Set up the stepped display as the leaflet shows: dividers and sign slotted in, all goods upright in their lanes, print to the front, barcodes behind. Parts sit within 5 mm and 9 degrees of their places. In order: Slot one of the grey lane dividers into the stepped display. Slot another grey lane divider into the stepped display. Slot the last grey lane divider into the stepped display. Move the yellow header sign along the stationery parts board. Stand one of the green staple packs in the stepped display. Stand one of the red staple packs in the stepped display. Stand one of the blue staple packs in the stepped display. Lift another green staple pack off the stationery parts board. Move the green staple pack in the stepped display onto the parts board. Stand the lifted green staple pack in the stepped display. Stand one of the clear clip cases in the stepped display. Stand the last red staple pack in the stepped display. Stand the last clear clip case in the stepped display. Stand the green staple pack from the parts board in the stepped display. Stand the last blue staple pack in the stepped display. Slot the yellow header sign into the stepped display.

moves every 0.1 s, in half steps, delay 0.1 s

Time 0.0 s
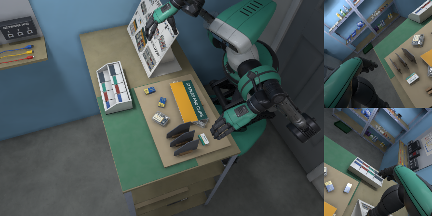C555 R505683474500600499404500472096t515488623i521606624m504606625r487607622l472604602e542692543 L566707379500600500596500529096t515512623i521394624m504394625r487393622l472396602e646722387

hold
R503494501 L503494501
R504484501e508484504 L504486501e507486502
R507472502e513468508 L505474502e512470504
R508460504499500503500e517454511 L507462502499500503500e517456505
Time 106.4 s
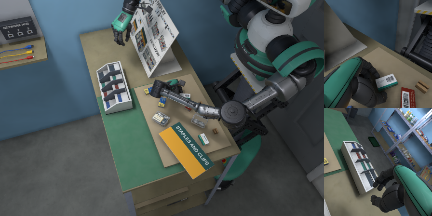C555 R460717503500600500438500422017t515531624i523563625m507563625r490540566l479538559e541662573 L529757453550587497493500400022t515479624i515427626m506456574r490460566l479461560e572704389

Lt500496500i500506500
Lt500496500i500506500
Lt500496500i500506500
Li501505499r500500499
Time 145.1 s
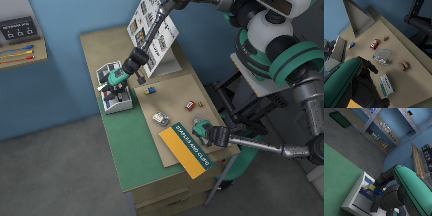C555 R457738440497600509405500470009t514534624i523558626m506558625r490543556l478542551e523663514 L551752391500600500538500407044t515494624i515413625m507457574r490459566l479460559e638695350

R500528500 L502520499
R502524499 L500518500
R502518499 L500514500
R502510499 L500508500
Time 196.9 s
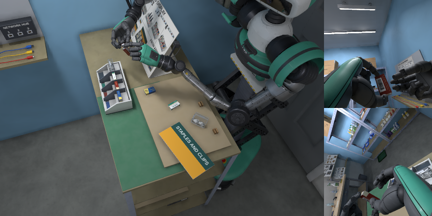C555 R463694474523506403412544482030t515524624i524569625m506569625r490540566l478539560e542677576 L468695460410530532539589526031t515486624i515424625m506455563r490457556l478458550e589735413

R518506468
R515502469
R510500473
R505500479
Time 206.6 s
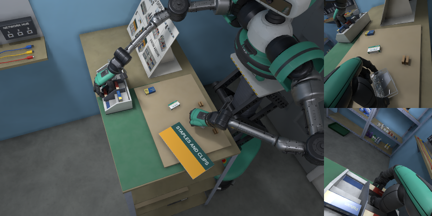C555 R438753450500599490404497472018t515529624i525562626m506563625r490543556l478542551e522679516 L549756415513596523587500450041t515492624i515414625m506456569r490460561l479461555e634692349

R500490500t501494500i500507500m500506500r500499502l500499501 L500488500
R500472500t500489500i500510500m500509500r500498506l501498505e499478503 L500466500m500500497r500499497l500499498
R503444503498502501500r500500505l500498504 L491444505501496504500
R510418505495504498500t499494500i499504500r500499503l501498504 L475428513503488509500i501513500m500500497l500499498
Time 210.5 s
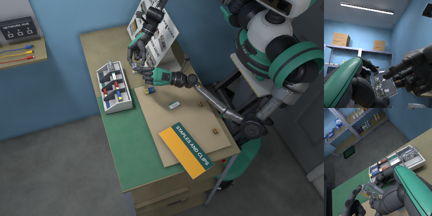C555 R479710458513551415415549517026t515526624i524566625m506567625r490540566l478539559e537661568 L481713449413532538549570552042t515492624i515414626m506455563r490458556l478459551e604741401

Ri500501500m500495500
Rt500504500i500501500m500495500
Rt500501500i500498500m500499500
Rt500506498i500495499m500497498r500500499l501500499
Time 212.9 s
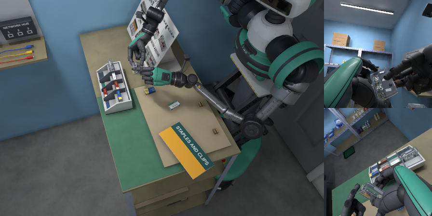C555 R479710458513551415415549517019t515529624i524563625m506563625r490542556l478542551e537661568 L481713449413532538549570552053t515499624i515407626m506456571r490460562l479460556e604741401

R498492513 L538488482497502497500r500500502
R495490517503498501500 L542490481486504490500r500500502
R491492516506496504500 L537498485475506483500m500500501r500500502l500500502
R483494517506494506500e502492499 L526506491464510477500r500500502
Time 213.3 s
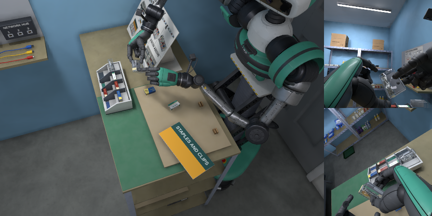C555 R478709461513552416414549517019t515529624i524563625m506563625r490542556l478542551e538661569 L488711445416539537553571547053t515499624i515407626m506457574r490460564l478461558e607740394

R474498516510494509500 L519514493456514471500r500500502
R467500514515490512500 L515516495453518470500l501500501
R464504513520488514500 L515518495453520470500
R462504513521486516500 L515516495454524472500
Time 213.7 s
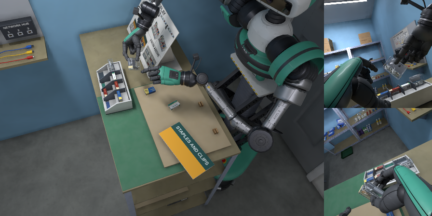C555 R472709465514561422410541515019t515529624i524563625m506563625r490542556l478542551e538660568 L493715444430565530571568518053t515500624i515407625m506457574r490460566l479461559e602728378

R460504512521486516500 L515516495455526474500
R460506512522486515500 L516516497457528475500
R460506512522486515500 L516516497457532475500
R460506512522486514500 L514516497460534476500
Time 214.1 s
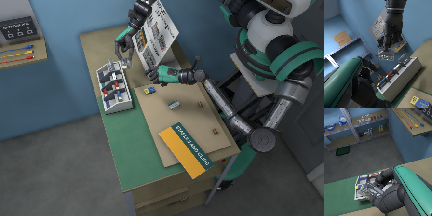C555 R464711468515574434405528510019t515529624i524563625m506563625r490542556l478542551e535659564 L497719444449584517582554482053t515500624i515407625m506457574r490460566l479461560e596712368

R460506512522484514500 L513516495460536478500
R462506511524484513500 L516518497463538479500
R462506511524486513500 L516518497465540480500
R461504510522486514500 L516518498467542480500
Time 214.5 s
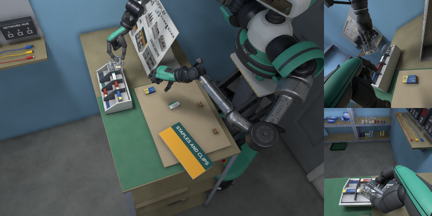C555 R455713471515585449402518502019t515529624i524563625m506563625r490542556l478542551e532659558 L501724443465594502579531447053t515500624i515407625m506457574r490460566l479461560e591699364

R459506510524484513500e489494468 L516516498468544482500
R460508512523484511500e485496463 L516516498471546483500
R460506512523484511500e485502465 L516518497473548484500
R461506510523484511500e484502461 L516518497477550483500
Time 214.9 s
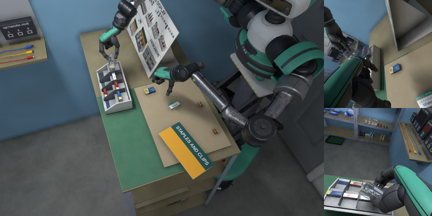C555 R447715474512593466401511493019t515529624i524563625m506563625r490542556l478542551e529658551 L505727442477597490559506420053t515500624i515407625m506457574r490460566l479461560e586691365

R461506510525484510500 L516520498479550484500
R461506510525484510500 L518518498482552485500
R462508511524484508500 L520520495482554485500
R464510511522484507500 L518518496486554486500
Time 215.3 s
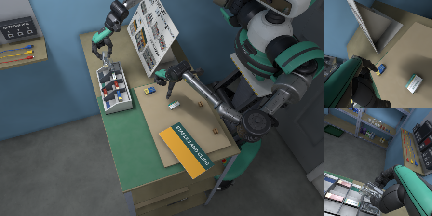C555 R438716477509598484402506482019t515529624i524563625m506563625r490542556l478542551e525659543 L509732441482597483525488404053t515500624i515407625m506457574r490460566l479461560e582689368

R467514509520486508500 L516518497490554484500
R471520508515490507500 L516518497493554486500
R477522506512492504500 L518518496495556485500
R485528505508494504500 L519518493497556486500e478500527
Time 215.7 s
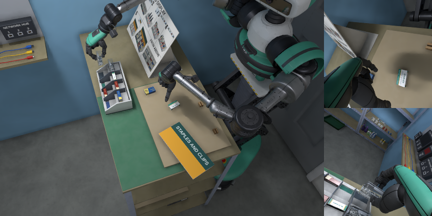C555 R431720479506600498404505473019t515529624i524563625m506563625r490542556l478542551e523662534 L512736441485598483484481403053t515500624i515407625m506457574r490460566l479461560e577690373

R491532503 L517518494501554485500e478500527
R493534505503500501500 L517518494505554483500
R494534502 L517518494507554483500
R496528501 L515518495509552484500
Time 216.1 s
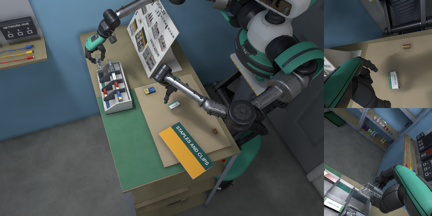C555 R429727480505600501404505471019t515529624i524563625m506563625r490542556l478542551e522667531 L516740440491599490444487418053t515500624i515407625m506457574r490460566l479461560e573691379

R498524501 L515518495512548485500
R499516503 L511512496509536488500
R498508501 L508508497506524492500
L504504499502512495500
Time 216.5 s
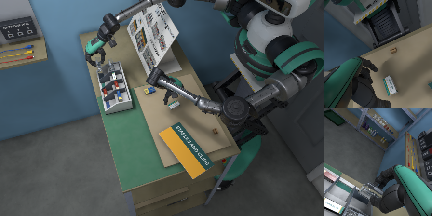C555 R428732480505600501404505472019t515529624i524563625m506563625r490542556l478542551e522670530 L519743439499600499421499438053t515500624i515407625m506457574r490460566l479461560e569693386

hold
hold
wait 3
R503498501
hold
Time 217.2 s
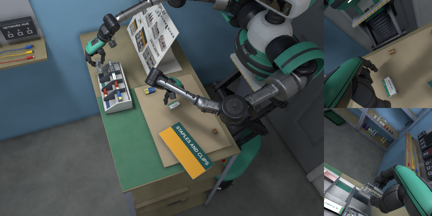C555 R428732480505600501404505472019t515529624i524563625m506563625r490542556l478542551e522670530 L520744439500600500419500441053t515500624i515407625m506457574r490460566l479461560e568694387

hold
hold
R499504498497498499500 L500508500t500495500i500505500
R499510498 L501518502
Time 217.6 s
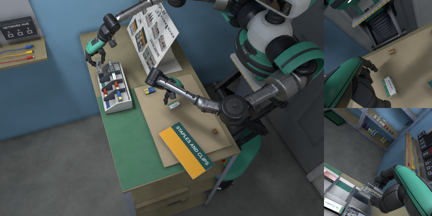C555 R429732480505600501404505472019t515529624i524563625m506563625r490542556l478542551e522670530 L520744439500600500419500441052t515499624i515407626m506457574r490460566l479461560e568694387

R500516500 L501526504t500495500i500504500
R500518500500498500500 L501526504t500496500i500503500
R501524497e500508494 L501524504501502502500t500492500i500508500m500500498r500500498l500500498e499502504
R502530495e499510492 L501522504t500498500i500502500m500500499r500500499l500501500
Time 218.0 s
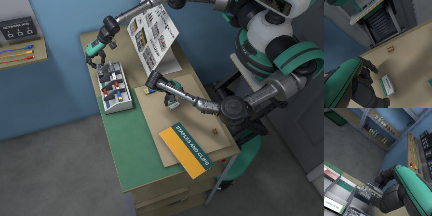C555 R428736480506600500405505470019t515529624i524563625m506563625r490542556l478542551e521672530 L520749439500600500419500441043t516493624i515413626m506457574r490460566l479461560e569696388

R501532497e499512492 L501520502t500502500i500498500m500500501r500500501
R500536500 L500520500m500500501r500500501l500500501
R498530501 L500516500
R503528501 L502516499
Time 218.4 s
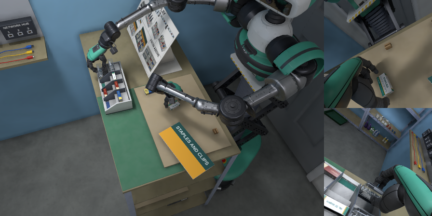C555 R429743479506600500405505470019t515529624i524563625m506563625r490542556l478542551e521674528 L520754440500600500419500442043t516493624i515413626m506457574r490460566l479461560e569697389

R501518502 L500512500
R501514502 L500508500
R500506500
hold
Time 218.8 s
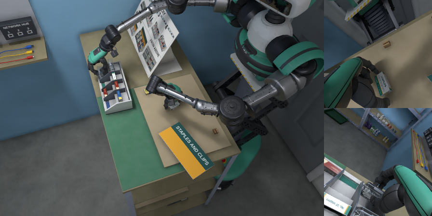C555 R429747480506600500405505470018t515529624i524563625m506563625r490542556l478542551e521677527 L520756440500600500419500442044t515493624i515413626m506457574r490460566l479461560e569698390

hold
Rt501506499i500497500m500497499 Lt500495500i500504500
Rt500499500i500499500m500499500
Ri500501500m500501500 Lt500495500i500504500
Rt500499500i500502500m500502500 Lt500496500i500505500
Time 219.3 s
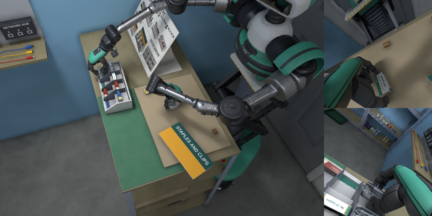C555 R429747480505600500405505470021t515528624i524563626m506563625r490542556l478542551e521677527 L520756440500600500419500442038t515489624i515416626m506457574r490460566l479461560e569698389

Rt500499500i500503500m500503500 Li500505500
Rt500498500i500503500 Lt500497500i500505500
Rm500502500 Lt500497500i500505500
Rt500499500m500502500r500500503l501498502 Lt500501500i500501500
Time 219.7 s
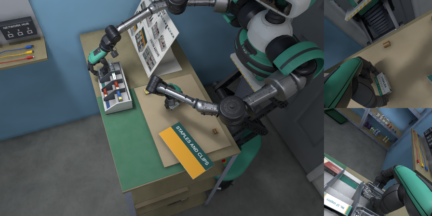C555 R429747480506600500405505470025t515526624i524566626m506566625r490542556l478542551e521677527 L520756440500600500419500442032t515486624i515421626m506457574r490460566l479461560e569698389

Ri500501500r500499504l500499503 Lt500495499i500505499m500500499r500500499l500500499
Rr500497504l501498506 Lt501490499i501510499m500500497r500500497l501500497
Rr500499505l500499504 Lt501486498i501512498
Rr500500504 Lm500500497r500500497l501499497
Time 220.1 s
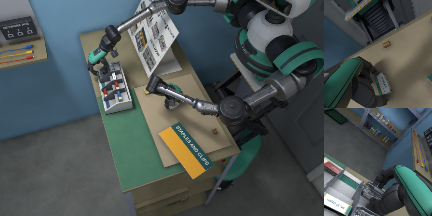C555 R429747480506600500405505470027t515525624i524568626m506568625r490540562l479540556e521677527 L520756440500600500419500442031t515486624i515423625m506456572r490460564l479461557e569698389

Rr500501503l500500502 Lt500486498i501513498m500500497r500500497l501500497
Rr500500502 Lm500500497r500500497l500500498
Rr500500502 Lm500500497r500500497l500500498
Rl500500501 Lm500500497r500500497l500500498
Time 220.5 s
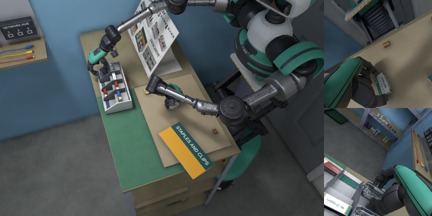C555 R429747480506600500405505470027t515525624i524568626m506568625r490540565l478540558e521677527 L520756440500600500419500442030t515485624i515423625m506456569r490460561l479461555e569698389

hold
R500494500 L500488500m500500497r500499498l500499498
R500484500l501500501 L500468500
R502468499 L499450503498494501500
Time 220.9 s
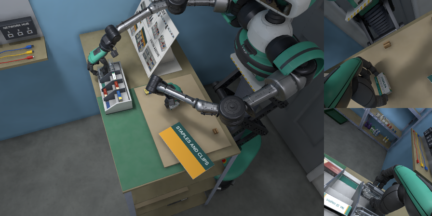C555 R429746480506600500405505470027t515525624i524568626m506568625r490541566l478540559e521677528 L520753440500600501419500442030t515485624i515423625m506456565r490459557l479460552e569697389

R504454499500498500500 L497438503496486501500m500499498r499499499l500499499
R508442499500492500500 L494444506495472504500
R516434497499486498500 L488460508494460506500e510480473
R525434491501478497500 L484474510494450506500t501486499r500498499l500499500
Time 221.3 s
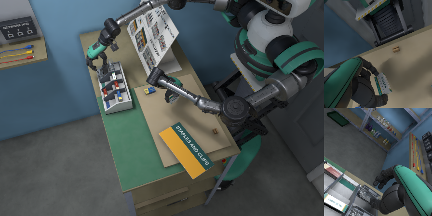C555 R430736479505600500406505466027t515525624i524568626m506568625r490541566l479540560e521673530 L518743441498600497428496430031t515485624i515423625m506455563r490459557l478459551e569694386

R532438489501472497500e507464527 L484480508496446506500
R536446489501466497500 L484482508498444507500
R538456489501464497500 L482482509500444506500
R540470488499464498500 L482484510501446504500
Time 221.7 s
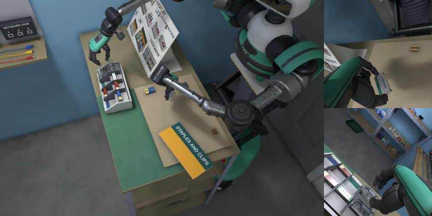C555 R436724477507600503416507447027t515525624i524568626m506568625r490541566l479540560e523666536 L515739442496600492461491408030t515485625i515423625m506455563r490457556l478458551e572692380

R540480488499464498500 L482484510505446502500
R540486488498464501500 L484484508508444504500e522496471
R541488490498462501500 L483482506510444503500e524494470
R542486487496462501500 L483482506513446502500e522498473
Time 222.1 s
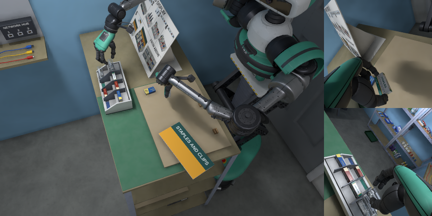C555 R445720475505600504433506426027t515525624i524568626m506568625r490541566l479540560e524665542 L511736444497600494501494400030t515485625i515423625m506455563r490457556l478458551e576691375

R540486488497464503500 L483482506518448502500e523502475
R541488490497466503500 L483484506520448502500
R541488490495464504500 L483482506522448501500
R541488490493464505500 L485484505523450498500
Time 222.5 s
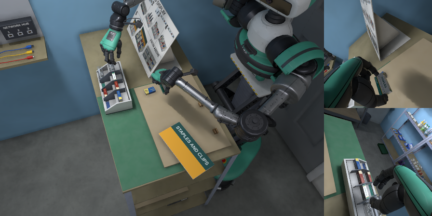C555 R453717472502600502455503411027t515525624i524568626m506568625r490541566l479540560e525666547 L507732446497600505539506408030t515485625i515423625m506455563r490457556l478458551e581691370

R541486490493466505500 L486484507525452500500
R541488490492466507500 L486484507528452501500
R541488490492466507500 L485484505530452500500
R541486490490466508500e506502517 L485484505532454499500
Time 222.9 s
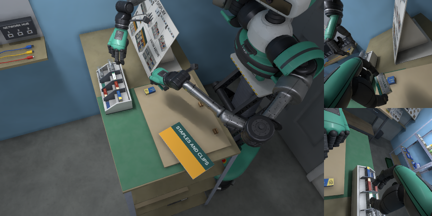C555 R462715470497600497479496402027t515525624i524568626m506568625r490541566l479540560e527668552 L503728448492597522569521431030t515485625i515423625m506455563r490457556l478458551e586693366

R541488490490466508500 L485484505534456501500
R541488490488466508500 L487484505537458502500
R542488492488466508500 L487486507539460501500
R539486490489468510500 L486486507540462501500
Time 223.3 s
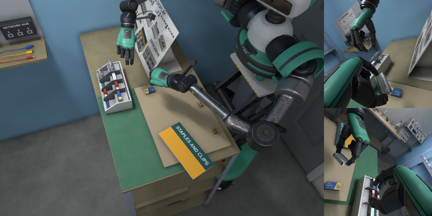C555 R470712467492599488505488401027t515525624i524568626m506568625r490541566l479540560e529670556 L499725449481589542586535463030t515485625i515423625m506455563r490457556l478458551e591697363

R539488490487468511500 L486486507543464502500
R542488492485468512500 L486486509546466503500
R542488492485470512500 L486486509546468505500
R542486492483470512500 L487486511547470507500e528584543
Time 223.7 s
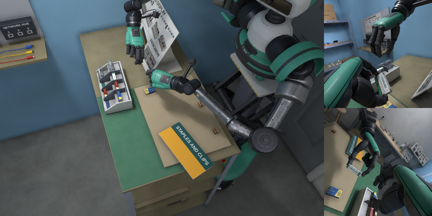C555 R479709465488596475529480407027t515525624i524568626m506568625r490541566l479540560e530673560 L495721451467572561591542499030t515485625i515423625m506455563r490457556l478458551e596709366

R542486492483470512500 L486486509549472506500e531588557
R537486491483474512500 L484486510549476506500
R532486493484476510500 L484486510548478509500
R524488496488482508500 L488490508541482509500
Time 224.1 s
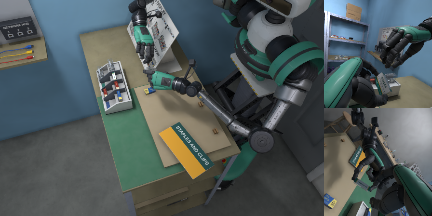C555 R487706462485591461550473418027t515525624i524568626m506568625r490541566l479540560e532676563 L492718453451546574586541531030t515485625i515423625m506455563r490457556l478458551e603727377

R518492496493488505500 L491494505530486506500
R511496496496494501500 L494496502518492504500
R504498499498496501500 L496498501509496501500
hold
